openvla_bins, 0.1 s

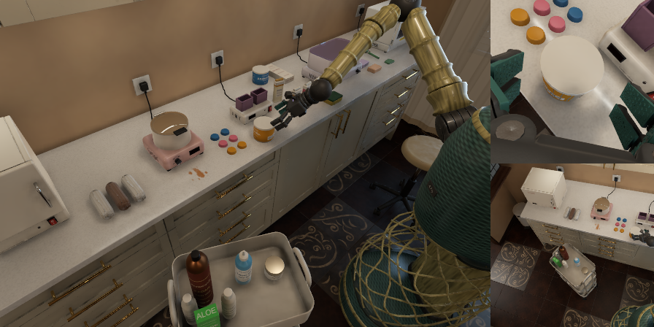R 136 -199 1280, -70 39 59, 22 -67 71, 112. Camera 1763, 2 -72 -69

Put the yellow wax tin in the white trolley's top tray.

124 131 131 128 128 128 255
